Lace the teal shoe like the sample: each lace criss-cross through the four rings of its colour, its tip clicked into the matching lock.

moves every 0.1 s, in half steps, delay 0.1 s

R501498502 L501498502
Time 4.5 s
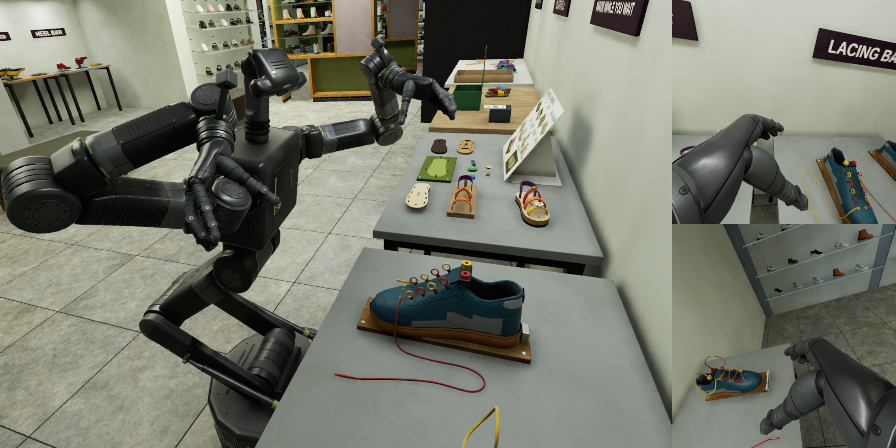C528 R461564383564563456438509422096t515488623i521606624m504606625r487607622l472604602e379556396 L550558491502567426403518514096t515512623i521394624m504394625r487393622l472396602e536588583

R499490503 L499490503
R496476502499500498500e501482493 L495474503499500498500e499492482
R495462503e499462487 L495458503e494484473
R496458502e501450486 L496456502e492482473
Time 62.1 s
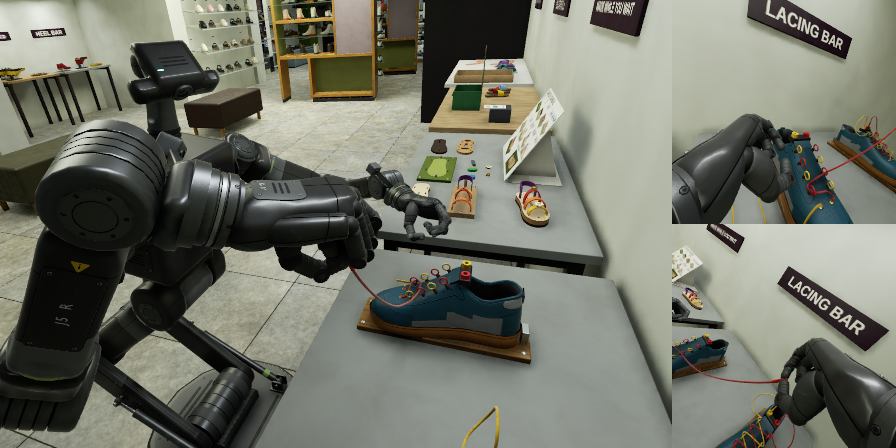C528 R502556332542590514587456522000t517537606i519552607m507545563r490543556l478542551e413584326 L542609432492551414414540531005t518467606i518439608m506457574r490459567l479461560e486625543

R535622559453492501500e477548496
R535620559452492499500
R533622560452492499500
R533624560452492499500
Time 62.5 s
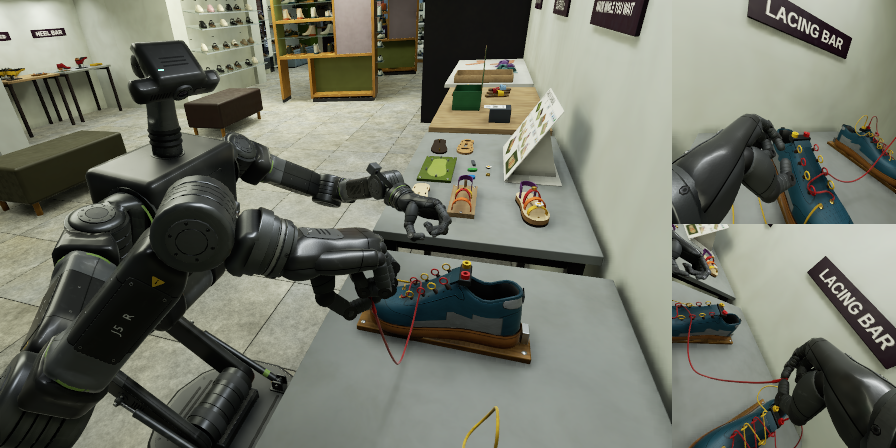C528 R509580342541590487586466539000t517537606i519552607m507545563r490543556l478542551e410593326 L542609432492551414414540531005t518467606i518439608m506457574r490459567l479461560e486625543

R535622559452490499500
R535622559452490499500
R534624557452492499500
R532622558452492499500t502507497
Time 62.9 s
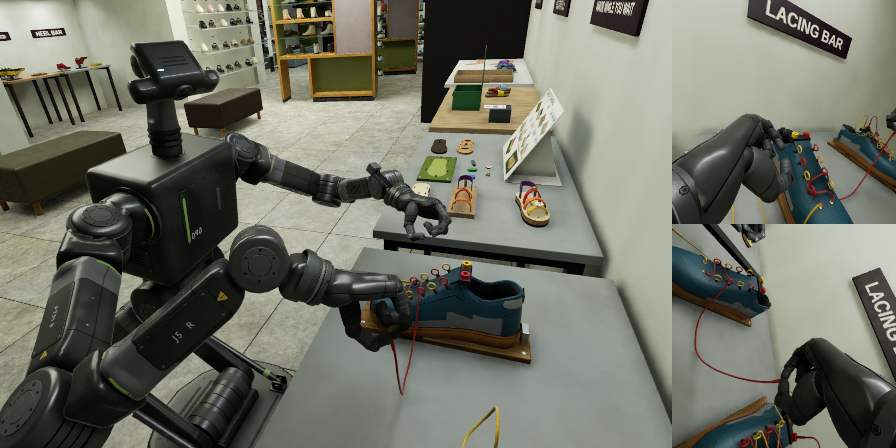C528 R516605352543581461583481553000t517537606i519552607m507545563r490543556l478542551e412602328 L542609432492551414414540531005t518467606i518439608m506457574r490459567l479461560e486625543

R529622557453492498500
R525618557456492499500
R505610559467496498500
R485596563478498498500
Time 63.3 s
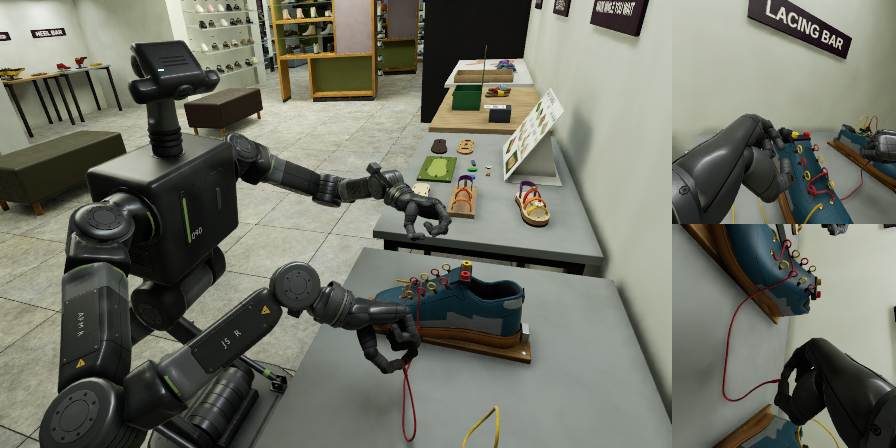C528 R521628363546567442580497560000t518537606i519552607m507545563r490543556l478542551e417613334 L542609432492551414414540531005t518467606i518439608m506457574r490459567l479461560e486625543

R465584565490498499500
R455570564
R458550555e487532514
R463534548
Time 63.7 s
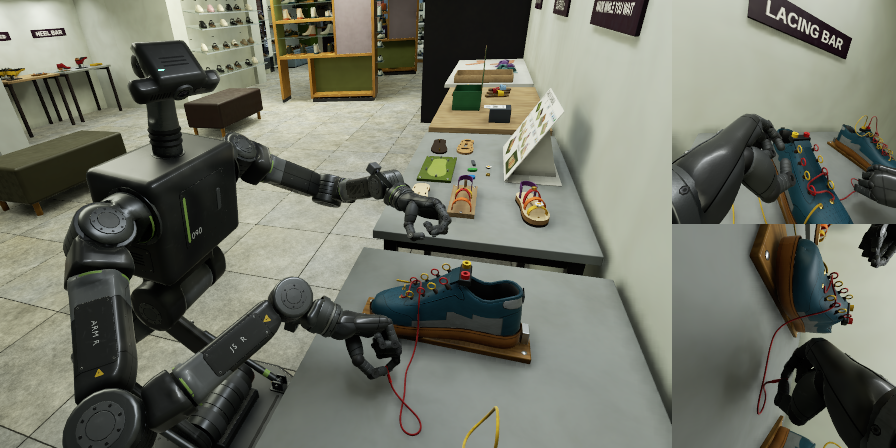C528 R513642375547564439580499561000t518537606i519552607m507545563r490543556l478542551e415622338 L542609433492551414414540531005t518467606i518439608m506457574r490459567l479461560e486625543

R468520538
R474514532
R483506519
R491500509
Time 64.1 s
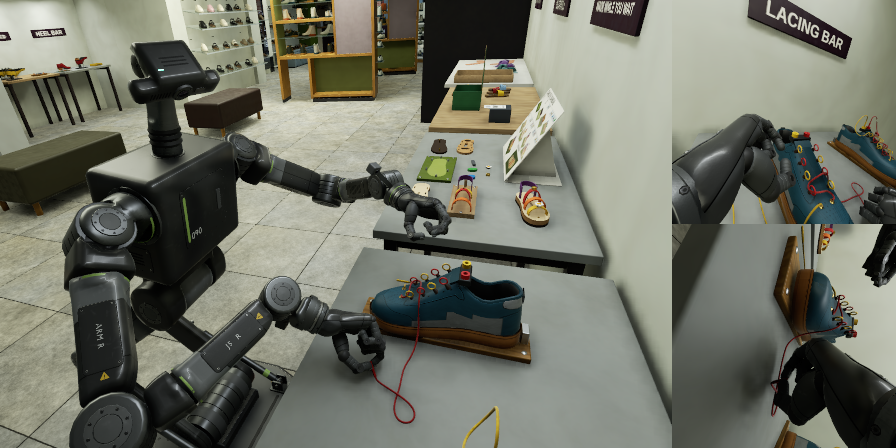C528 R509645381547564439580499561000t518537606i519552607m507545563r490543556l478542551e414626340 L542609433492551414414540531005t518467606i518439608m506457574r490459567l479461560e486625543

hold
hold
hold
hold
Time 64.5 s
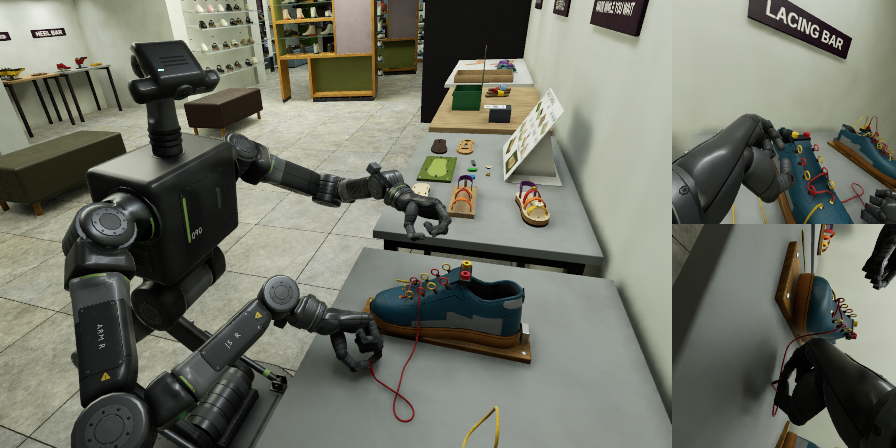C528 R508646381546564439580500560000t518537606i519552607m507545563r490543556l478542551e414626340 L542609433492551414414540531005t518467606i518439608m506457574r490459567l479461560e486625543

hold
R499500498
hold
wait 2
R497498499501500502500t501506497i501495497
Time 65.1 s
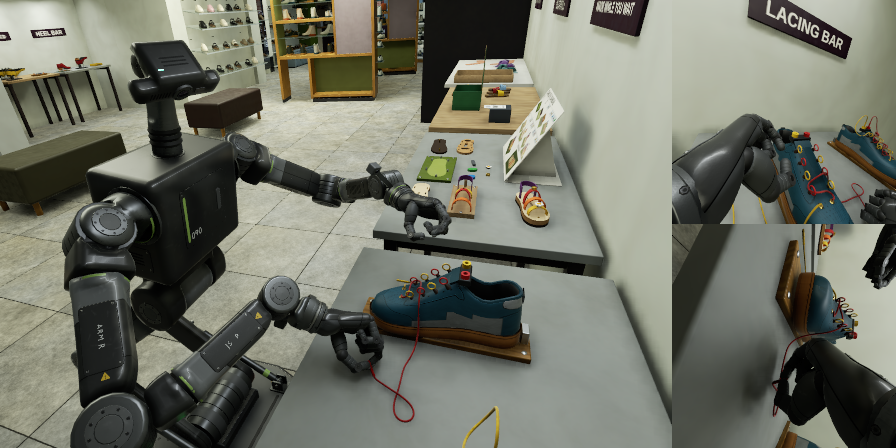C528 R509646381546564439580500560000t518537606i519552607m507545563r490543556l478542551e414626340 L542609433492551414414540531005t518467606i518439608m506457574r490459567l479461560e486625543

R499498498506500506500t500502499i500498499
R502500495520500516500t500499500i500501500
R503500494532500526500t500498500
R504500491543500533500t501498500i500502500
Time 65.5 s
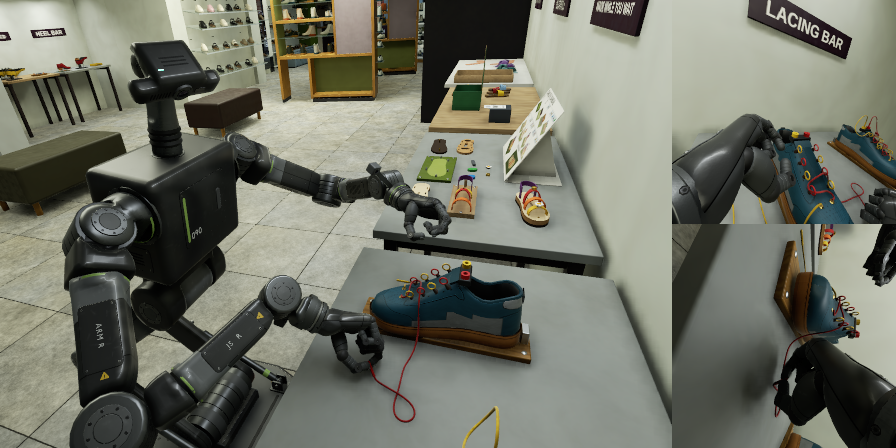C528 R509646381542572445580500560000t517536606i519553608m507545563r490543556l478542551e415623339 L542609433492551414414540531005t518467606i518439608m506457574r490459567l479461560e486625543

R504502491551500538500t501497500i500502500
R505504488552500540500t500495501i499508500m500500502r500499501l500499501
R505504488553500542500m500499505r500500503l501498504
R504504491552500540500t499498500i499506500m500500506r500499504l501499503
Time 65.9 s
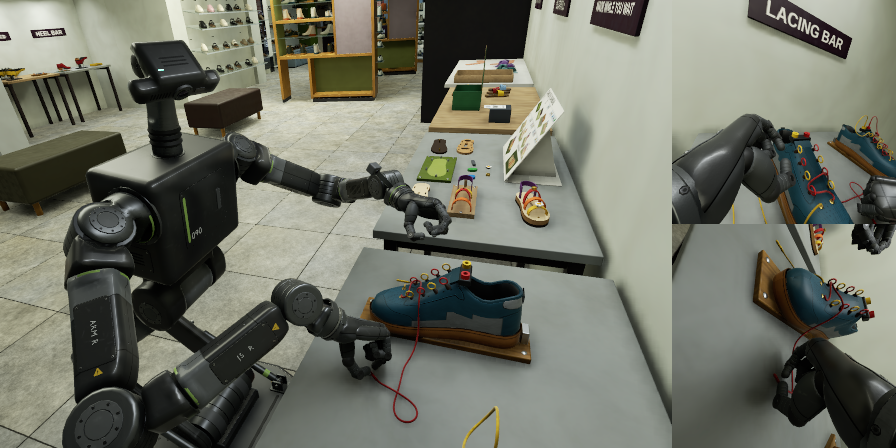C528 R509648379520594472580501561004t518532606i519558608m507545564r490543556l478542551e417619337 L542609432492551414414540531005t518467606i518439608m506457574r490459567l479461560e486625543

R505504493550500536500t500501500m500500506r500498507l501498505
R503504496533500523500t500501500m500500505l500500503
R500500500516500509500m500499504r500500503l500500503
Rm500499503r500500502l500500502
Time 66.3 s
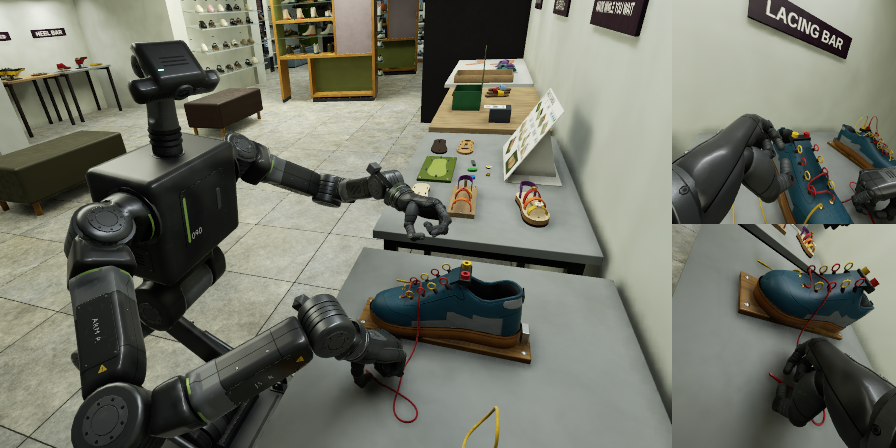C528 R509650379500600499579500561006t518532607i518562608m507544572r490541563l478540557e420618338 L542610432492551414414540531005t518467606i518439608m506457574r490459567l479461560e486625543

Rr500500502
hold
Rr500499501l501500501
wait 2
R500500496498506501500l500499501
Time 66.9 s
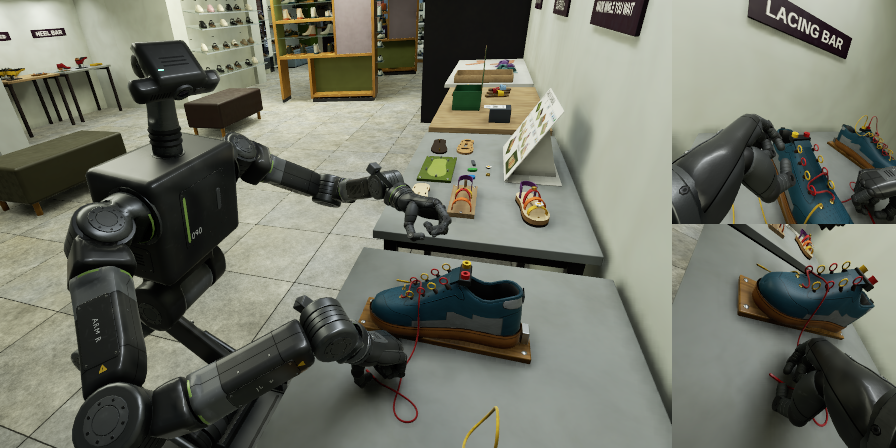C528 R509650379500600500579500561006t518532607i518562608m507543574r490540566l479540559e420618338 L542609432492551414414540531005t518467606i518439608m506457574r490459567l479461560e486625543

R501502493498512501500
R501506493
R499508498500506500500
hold
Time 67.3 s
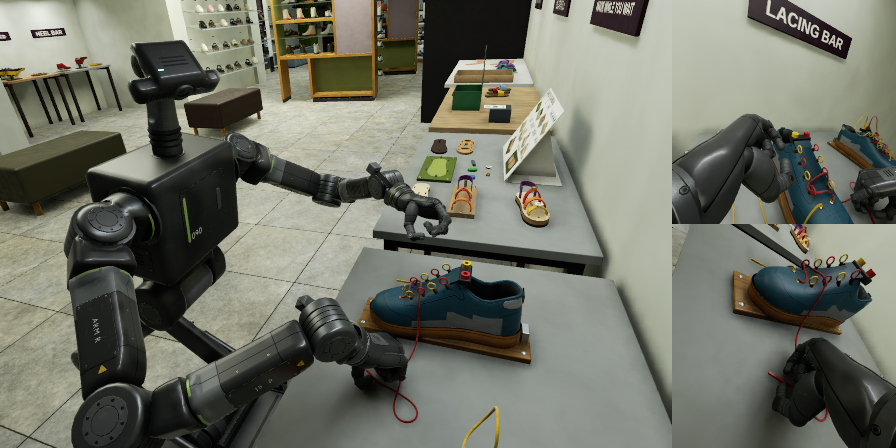C528 R509651378500600499583501556006t518532607i518562608m507543574r490540566l478539560e419619338 L542609432492551414414540531005t518467606i518439608m506457574r490459567l479461560e486625543

hold
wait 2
Rt500503500i500498501
Rt500505500i500496501 L498498501
hold
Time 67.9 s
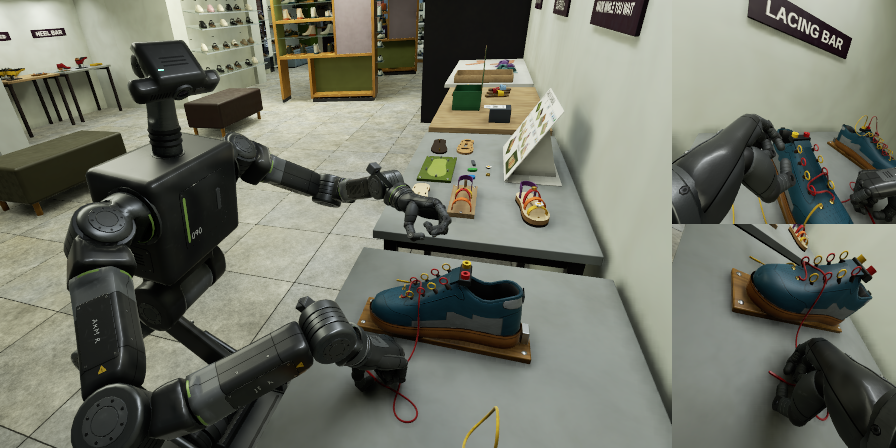C528 R510651378500600499583501556003t518534607i518561608m507543574r490540566l478539560e419619338 L542609433492551414414540531005t518467606i518439608m506457574r490459567l479461560e486625543

Ri501495500
Ri501495500
Rt500501500i501495500
Rt500502500i500495500
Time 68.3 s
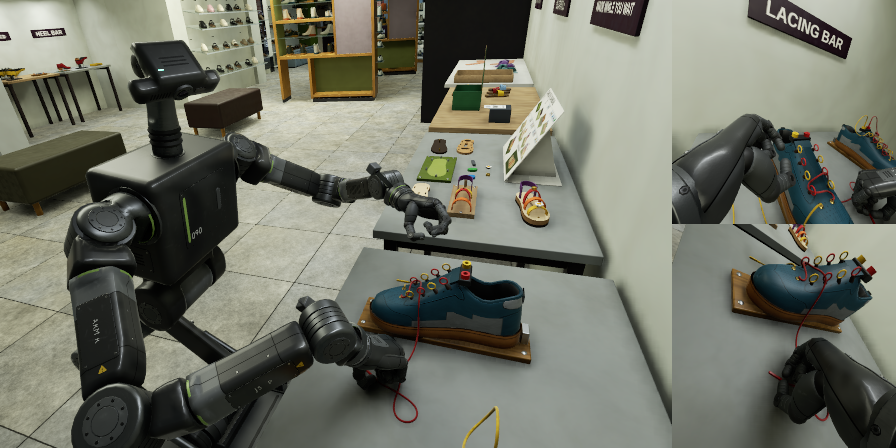C528 R510651378500600499583501556000t518537607i519555608m507543574r490540566l478539560e419619338 L542609433492551414414540531005t518467606i518439608m506457574r490459567l479461560e486625543

Rt500503500
Rt500504500
Rt500502498i500498499l501500499
Rt501504497i501495498m500500498r500501498l501501498
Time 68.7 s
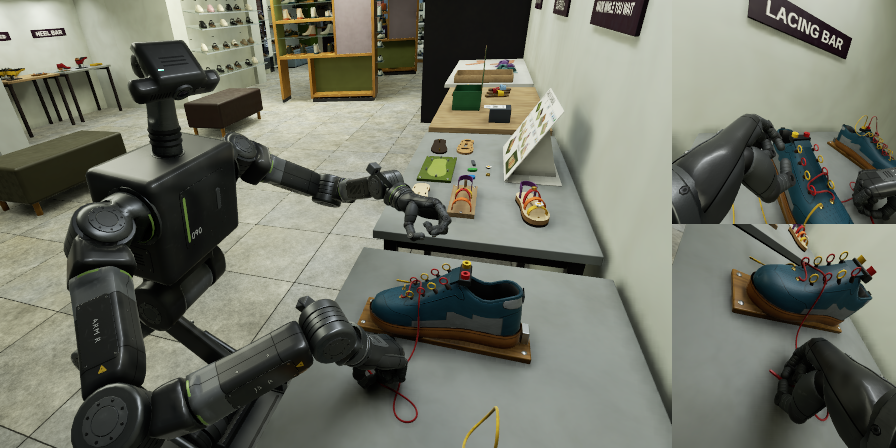C528 R510651378500600499583501556000t517538607i519553608m507543574r490540566l478539560e419619338 L542609433492551414414540531005t518467606i518439608m506457574r490459567l479461560e486625543

Rt501507496i502493496m500500497r500500497l501500497
Rm500500497r500500497l501500497
Rm500500497r500500497l501500497
Rm500500497r500500497 L499502498498500501500
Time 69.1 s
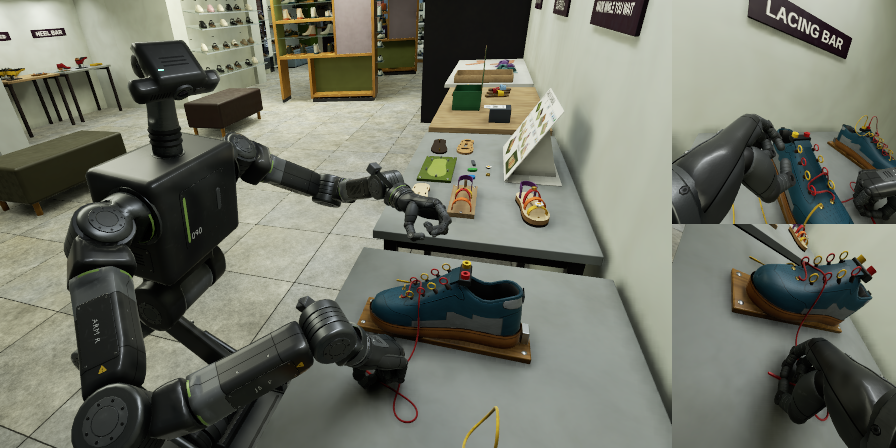C528 R510651378500600499583501556000t518539606i521552608m507543570r490540562l479539556e419619338 L542609433492551414414540531005t518467606i518439608m506457574r490459567l479461560e486625543

R498490501m500500497r500500497l500500498 L509522488487498509500
R501478502501504497500m500500497r500500497l500500498 L520546475476496518500
R506462503503512494500 L523550467476496518500
R512452505507520487500m500500497r500501497l500501498 L516540466482498512500
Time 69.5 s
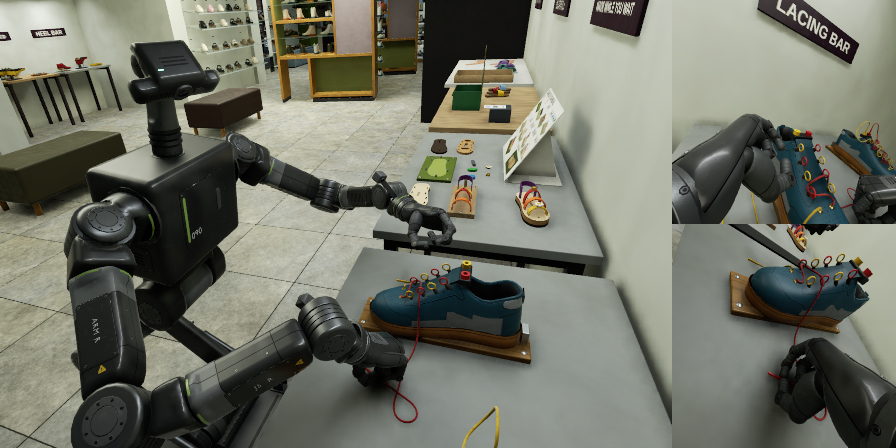C528 R510648378501600500585499553000t518539606i522552608m507543567r490540559l479539554e419618338 L546616428490540409410535526005t518467606i518439608m506457574r490459567l479461560e484631538

R519442510508530482500 L505524468
R523436512510538476500 L499518469
R527432515512544473500m500501498r500501499l500501499 L497508479
R528432517514546472500
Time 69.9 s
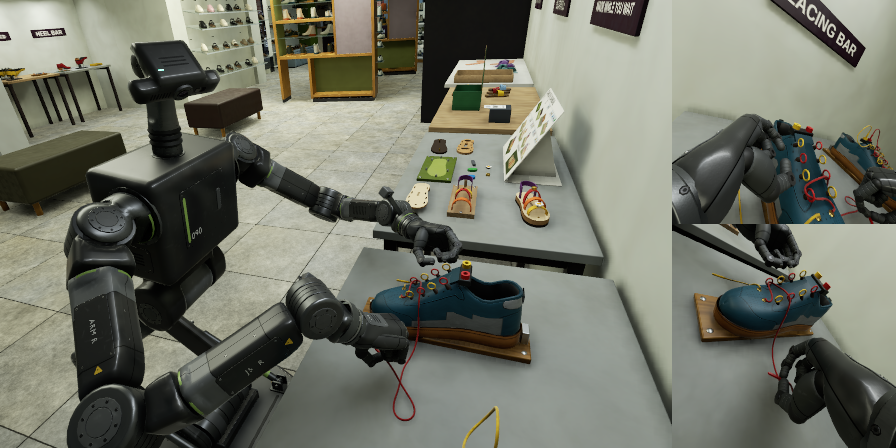C528 R515636380516599505594483531000t518539606i522552608m507544564r490541557l479540552e419618337 L546620422489536407409534524005t518467606i518439608m506457574r490459567l479461560e484633533

R529432519514548472500
R529432519512548473500m500501499r499501499l500501499
R530434518512548473500
R529436520512546473500
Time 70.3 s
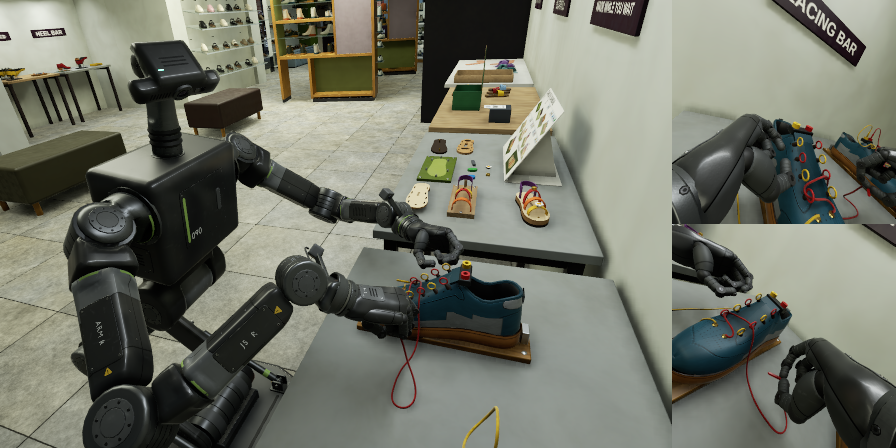C528 R522623384536593505593464498000t518539606i522552608m507545562r490542556l478542551e423622342 L546620422489536407409534524005t518467606i518439608m506457574r490459567l479461560e484633533

R529446527512546473500
R527458537511544474500
R527480553509542475500
R527498565510540476500
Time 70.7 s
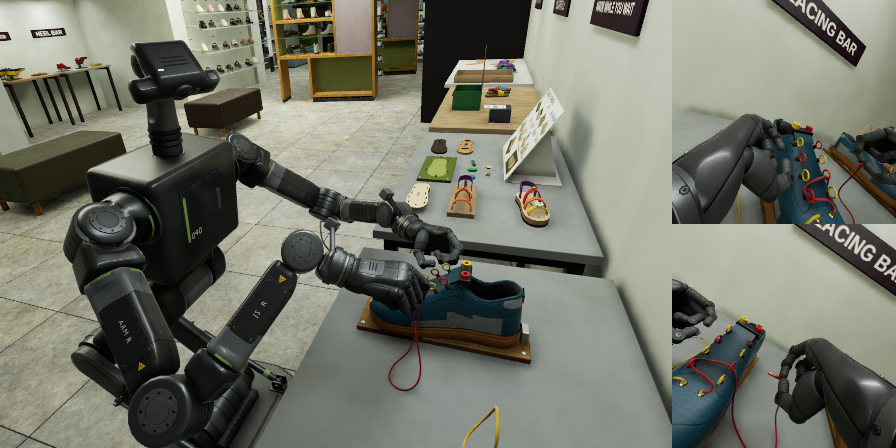C528 R528615390552585499581450469000t518539606i522552608m507545562r490542556l478542551e433628353 L546620422489536407409534524005t518467606i518439608m506457574r490459567l479461560e484633533

R525510571509534479500e546536587
R524512569506528483500e542526580
R524512560505520488500e534514566
R525512550502512492500
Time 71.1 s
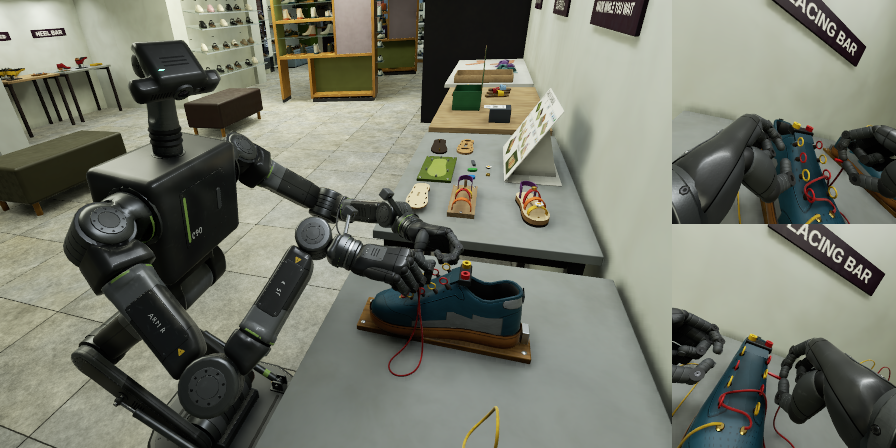C528 R534617403561579493567444451000t518539606i522552608m507545562r490542556l478542551e441634369 L546620422489536407409534524005t518467606i518439608m506457574r490459567l479461560e484634533

R523510533
R516510521
R508506507
hold
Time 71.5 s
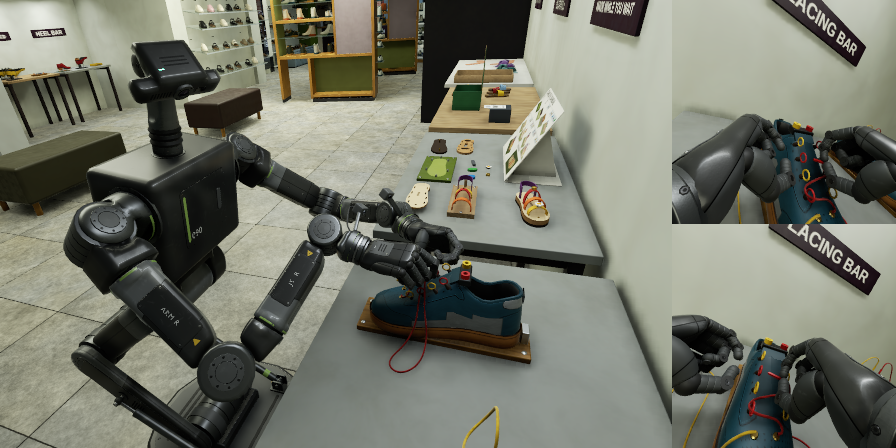C528 R538619408562578491565443449000t518539606i522552608m507545562r490542556l478542551e444634374 L547620422489536407409534524005t518467606i518439608m506457574r490459567l479461560e484633533

hold
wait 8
L495498496
hold
hold
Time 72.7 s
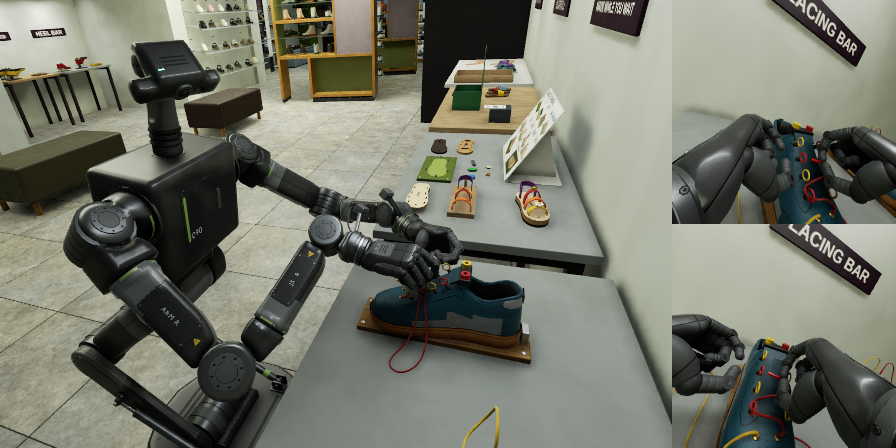C528 R538620408562578491565443450000t518539606i522552608m507545562r490542556l478542551e443634374 L546620422489536407409534524005t518467606i518439608m506457574r490459567l479461560e484634532

hold
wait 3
R501500502504506498500 L494498494498500501500
R504504503506512499500 L491498489
R506508503506512499500 L490498485
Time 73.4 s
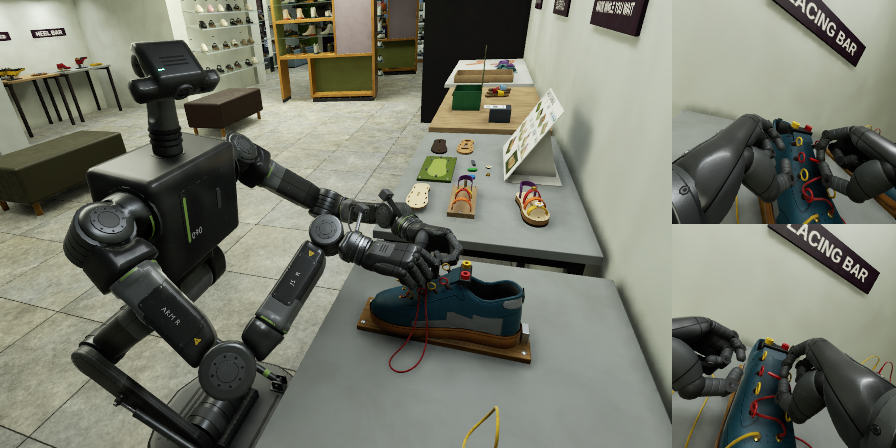C528 R539620408562578491563444446000t518539606i522552608m507545562r490542556l478542551e444635376 L546620421489535407409534524005t518467606i518439608m506457574r490459567l479461560e484634532

R508506502504508500500 L490498485
R509502504496496502500 L490498485
R509496509490486503500 L492498486
R509492511484478504500 L493498488
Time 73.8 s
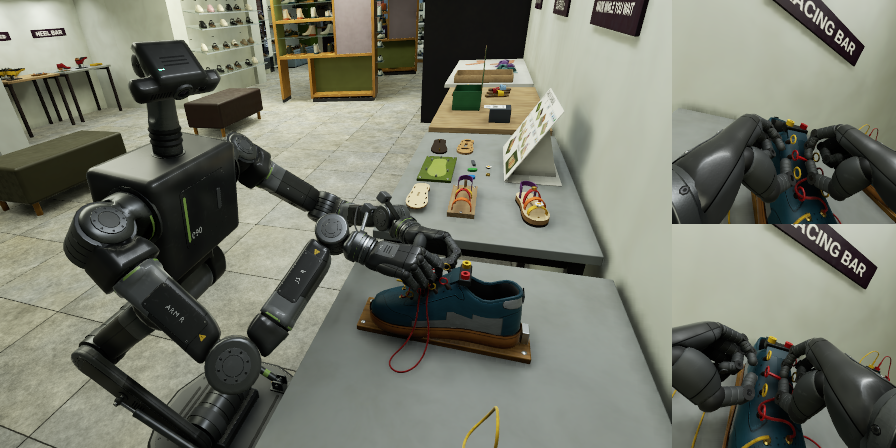C528 R541621410561578490564444448000t518539606i522552608m507545562r490542556l478542551e445634377 L544620418489535407409534524005t518467606i518439608m506457574r490459567l479461560e483636529

R509492511484474504500 L493498488
R509492511482472505500 L494498489
R508494510485474506500 L494496489
R506494506489482504500
